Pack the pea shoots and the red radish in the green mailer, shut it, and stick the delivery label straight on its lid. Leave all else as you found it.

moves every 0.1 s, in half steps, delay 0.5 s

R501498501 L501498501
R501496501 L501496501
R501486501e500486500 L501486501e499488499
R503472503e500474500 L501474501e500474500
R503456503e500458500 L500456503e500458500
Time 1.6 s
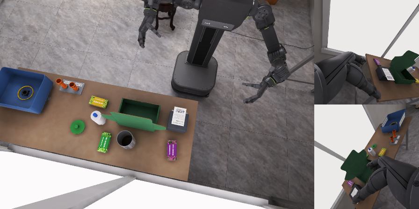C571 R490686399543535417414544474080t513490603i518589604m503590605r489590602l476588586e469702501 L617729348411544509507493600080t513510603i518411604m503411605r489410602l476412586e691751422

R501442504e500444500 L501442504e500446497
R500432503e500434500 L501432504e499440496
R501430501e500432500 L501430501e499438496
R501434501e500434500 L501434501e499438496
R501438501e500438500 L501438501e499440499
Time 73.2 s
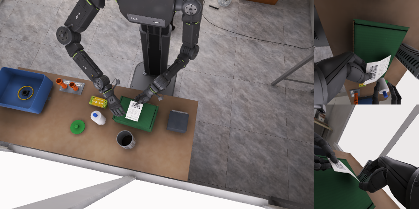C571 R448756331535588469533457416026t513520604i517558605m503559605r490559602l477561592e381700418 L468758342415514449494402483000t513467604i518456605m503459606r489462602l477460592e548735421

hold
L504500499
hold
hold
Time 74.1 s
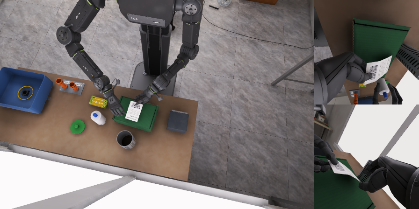C571 R448756331535588469533457416026t513520604i517558605m503559605r490559602l477561592e381700418 L468759342415514449494402482000t513467604i518456605m503459606r489462602l477460592e548735420

R563510459501496501500 L506516503500492500500
R570512455 L506516503
R567514455499496501500 L504516502
R551520467499498501500 L501518501
R532528482 L501516501
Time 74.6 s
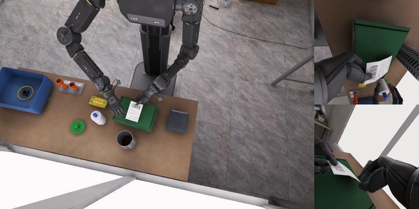C571 R450756329535588469533457416026t513520604i517558605m503559605r490559602l477561592e384701416 L469759342416514448494402482000t513467604i518456605m503459606r489462602l477460592e547735422

R516532494 L500512503
R507532499
R501530501
R500528500
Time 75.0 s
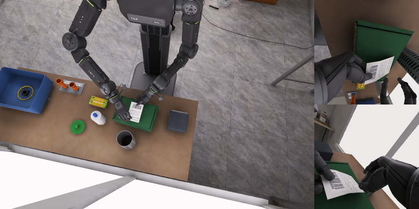C571 R460758322535589470535458416026t513520604i517558605m503559605r490559602l477561592e393703408 L469762342417514445495402482000t513467604i518456605m503459606r489462602l477460592e547736423

R501528501
R500528503
R500520503
Lt500497499
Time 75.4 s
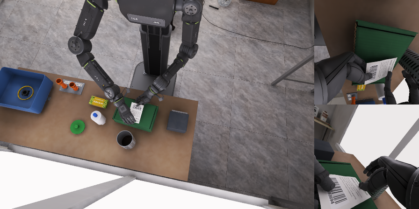C571 R463763320535589470535458417026t513520604i517558605m503559605r490559602l477561592e397706407 L469764342417514445495402482000t513467604i518456605m503459606r489462602l477460592e547736423

Rt499497501 Lt500499500i500501500m500501500
Lt500501500i500499500m500499500r500499500l500499500
Rt498495501 Lt500501500r500498500l500498500
Rt498494501 Lt500502500i500498500m500498500r500497500l500497500
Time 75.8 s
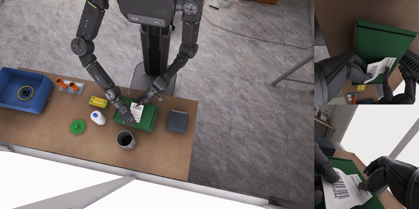C571 R463767320535589470535458417024t513521604i517558605m503559605r490559602l477561592e399708408 L469764342417514445495402482000t513467604i518456605m503458606r489462602l477460592e547736423

Rt498493501 Lt500502500i500497500m500497500r500497500l500497500
Rt498492501 Lt500506500i500493500m500493500r500493500l500493500
Lt500504500i500491500m500491499r500488501l499490500
Rt497491501 Li500491501r500490500l500493500
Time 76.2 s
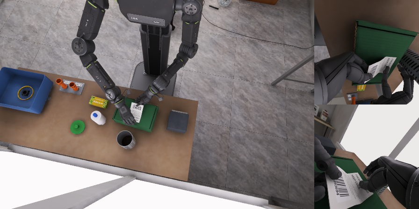C571 R462768320535589470535458417022t514523604i517558605m503559605r490559602l477561592e399708408 L469764342417514445495402482000t513468605i518456605m503458606r489462602l478460592e546736423

Lt499501500i500492501m500495500r500493500l500494500
Rt497490502 Li500499501l500496500
Li500502500m501498500
Rt497489502 L503500503t500502500i500502500m501496500r500498500l499497500
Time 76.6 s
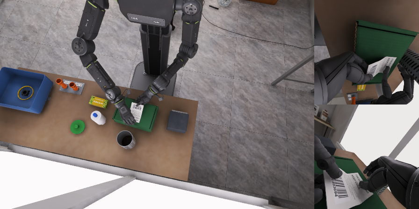C571 R463768320535589470535458417023t514523604i517558605m503559605r490559602l477561592e399708407 L469764342417514445495402482004t513471605i518453605m503454606r489458602l478456592e546736423

L505500512m501496500
Rt497488501 L509500522m500495500l500498500
L513500532
Rt496487501 L515500540
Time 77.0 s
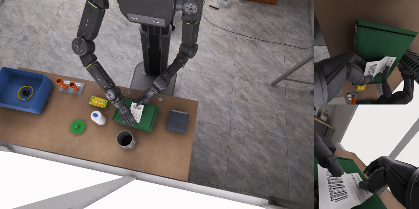C571 R463768320535589470535458417023t513522604i517558605m503559605r490559602l477561592e399708407 L469764342417514445495402482015t512474604i518444606m503448605r489447602l477446592e546736423

L515500543m500495501e524498532
Rt496487501 L515502546m499493501
L516498542m500495501
Rt497486501 L517496539m500501500
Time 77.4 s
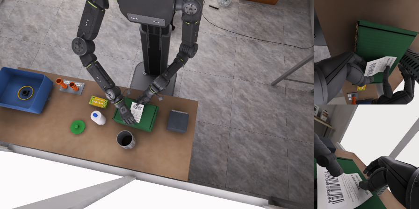C571 R463768320535589470535458417024t513522604i517558605m503559605r490559602l477561592e399708407 L469764343418514445495402482017t512475605i518445606m504447604r489446602l477444592e547736425

L513496529m500503500
Rt497485500 L508496517m500503500
hold
hold
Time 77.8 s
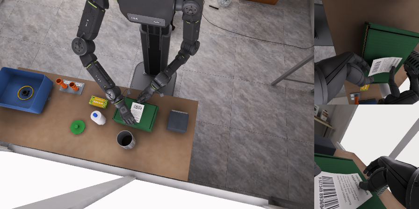C571 R463768320535589470535458417024t513522604i517558605m503559605r490559602l477561592e399708407 L472764350418514445495402482019t513475604i518445606m503442605r489446602l477443592e551736430

Rt497485501
hold
Rt497485501
hold
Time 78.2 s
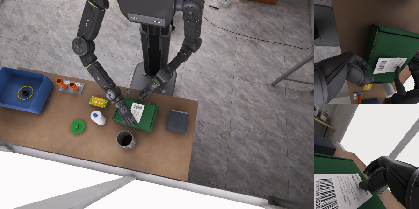C571 R463768320535589470535458417024t513521604i517558605m503559605r490559602l477561592e399708407 L474763354418514445495402482018t513476604i518445606m504445605r489446602l477443592e553735434

Rt497484501 L499500501
Rt497484502
hold
hold
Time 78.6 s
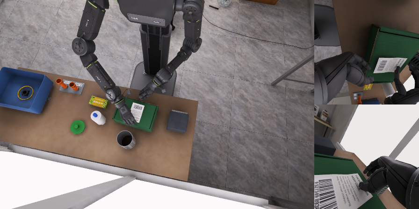C571 R463768320535589470535458417025t513521604i517558605m503559605r490559602l477561592e399708407 L474763354417514445495402482017t513476604i518445606m504445605r489446602l477443592e553735434

hold
hold
R513508496t497483500 L519490494492502494500t500506500i500495500m500495500r500494500l500495500e505500506
R529506493500498500500 L542480486482504489500t500503500i500498500m500498500r500497500l500497500e512498516
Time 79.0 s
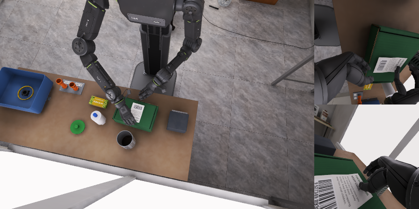C571 R463767320535589470535458417025t513521604i517558605m503559605r490559602l477561592e399708407 L474763354417514445495402482017t513476604i518445606m504445605r489446602l477443592e553735434

R540506488 L568468479471506480500t500508500i500493500m500493500r500492500l500493500e523496522
R542510489 L583462473464506476500t500511500i500489500m500489500r500489500l500490500e527494527
R520512495t504490501 L591456466459506473500t500515500i500484500m500484500r500487500l500485500e536492519
R493514504t506494501 L590454462459506473500t500518500i500482500m500483500r500485500l500484498e546488509
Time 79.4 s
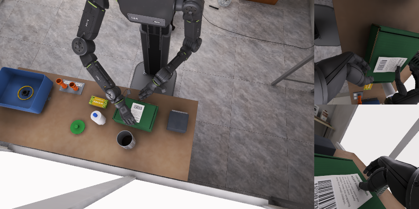C571 R463767320535589470535458417025t513521605i517558605m503559605r490559602l477561592e399708407 L474763354417514445495402482018t513476604i518445606m504445605r489445602l477443592e553735434

R468514510t508496501 L587454459457506471500t500518500i500482500m500482500r500484500l499485495
R454512515t507496501 L583452460456506472500t500517499i500486499m500483500r500485500l500488495
R448510517t505494501 L580452460456508472500i500490498l499491496
R448504523t500493501 L580452463456508472500r500492499
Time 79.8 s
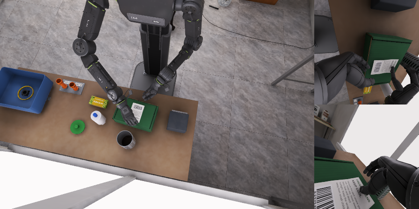C571 R467766319535589470536458417033t506512604i517558605m503559605r490559602l477561592e403707404 L483758351417514446485401497037t512486605i518436606m504435605r489435602l477433592e557734437

R465494542 L577452463457508471500
R489484559t495492501 L577454463459506473500e561470490
R506494563t495493501 L567458466463506477500
R512508554t495497500 L555466474468504480500
